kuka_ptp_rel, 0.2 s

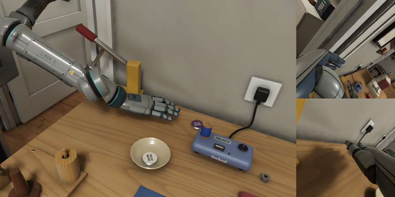R joints 132 -14 -2 72 -111 22 105, 738 -41 764, 23 16 -96, 90 33 27, 26, tips 56 104 75, 27 140 92, 4 150 97, -18 141 93, -39 120 82. L joints 162 67 86 141 51 101 -46, 380 106 1106, 76 -63 -16, -62 -78 14, 93, tips 15 10 122, 21 -103 119, 4 -105 123, -13 -106 119, -28 -102 98. Torso joints 542. Camera 846 -583 1236, -16 80 -57, 97 23 5

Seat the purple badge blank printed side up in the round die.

R: PTP_REL {A1 -7.14, A2 -2.98, A3 -3.59, A4 -10.85, A5 -7.23, A6 1.46, A7 10.57}
R: GRIP(25.8)
L: PTP_REL {A1 -0.06, A2 -0.01, A3 -0.04, A4 -0.12, A5 -0.01, A6 -0.07, A7 -0.06}
